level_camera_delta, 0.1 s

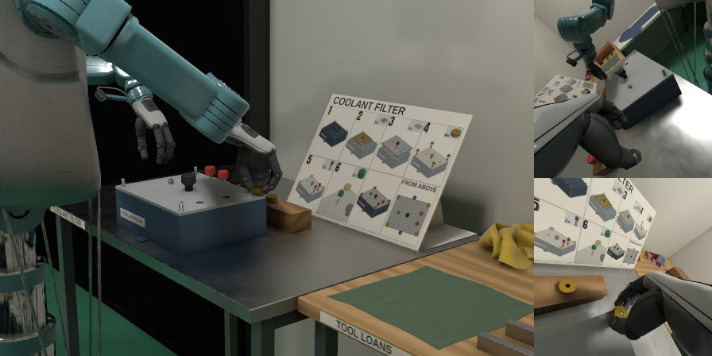R -20 401 1551, 0 100 0, 96 0 -28, 19, tips 17 31 124, 24 63 124, 7 67 124. L -275 388 1786, 0 100 0, -74 0 68, 50, tips 15 -14 124, 22 -79 125, 4 -79 125. Base. Camera 511, 0 24 97, 100 0 0

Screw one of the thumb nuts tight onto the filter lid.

R500502500500520500485t503528489i498489496m499486494 L500500500500500500501t500500500i500500500m500499500
